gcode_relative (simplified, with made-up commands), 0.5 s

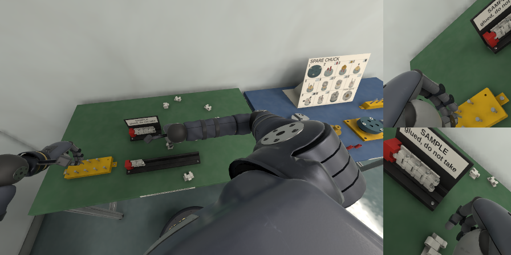R 463 -188 42, 1 8 -100, 93 -35 -2, 29, tips 15 17 124, 15 76 125, 7 44 70, -10 40 61, -22 40 55. L 549 156 143, 4 3 -100, -87 49 -2, 0, tips 15 -38 124, 24 -54 125, 6 -52 126, -10 -41 60, -22 -40 55. Base. Head -39 54. Camera 108 -45 650, 46 -37 -81, -63 -78 0

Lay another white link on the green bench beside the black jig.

T1 G91 G1 X9.2 Y-7.8 Z2.1 A10.8 B-3.8 C28.0 S28.5
T1 M100 (middle) 0.0 -0.8 2.5
T1 M100 (ring) 0.1 0.4 3.9
T1 M100 (little) 0.3 0.2 3.5
T2 G91 G1 X-36.1 Y-66.9 Z-9.5 A0.0 B-0.1 C-0.4 S0.6
